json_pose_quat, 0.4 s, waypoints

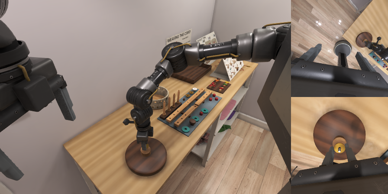R 544 -123 901, -1 0 -100, 15 -99 0, 34. L 587 236 1352, 0 0 -100, 0 -100 0, 110. Camera 367 357 1552, 25 -78 -58, -96 -28 -5
{"right": {"position": [0.544, -0.123, 0.901], "rotation": [0.001, -0.997, -0.078, 0.004], "gripper": 0.034}, "left": {"position": [0.587, 0.236, 1.352], "rotation": [0.000, 1.000, 0.000, 0.000], "gripper": 0.110}}

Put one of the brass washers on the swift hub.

{"right": {"position": [0.544, -0.122, 0.875], "gripper": 0.000}}
